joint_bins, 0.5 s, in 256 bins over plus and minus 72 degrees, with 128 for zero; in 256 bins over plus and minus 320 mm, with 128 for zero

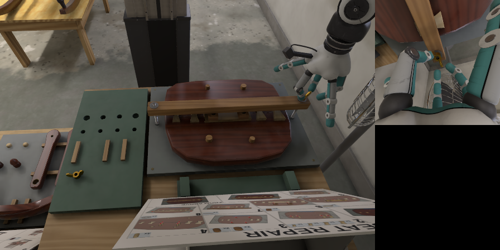R joints -45 58 79 0 43 -63, 505 447 969, 0 0 -100, -30 95 0, 38, tips 0 -25 146, 112 -36 129, 16 22 147, -17 22 146, -113 -37 129. Torso joints 868. Base. Camera 958 70 1435, -61 4 -79, 6 100 1

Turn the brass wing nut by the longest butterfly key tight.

122 134 115 128 134 131 65 128 127 128 128 128 128 128 128 128 128 128 128 128 128 128 128 128 128 128
